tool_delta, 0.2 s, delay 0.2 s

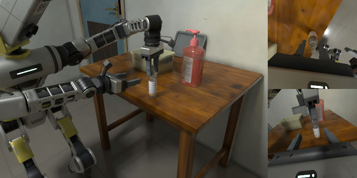R -31 347 737, 73 17 66, 67 0 -74, 77. L 66 351 809, 0 100 -1, -62 -1 -79, 43. Camera 482, -2 48 88, 100 5 0

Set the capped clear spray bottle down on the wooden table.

R500500500 L500500492500500500507
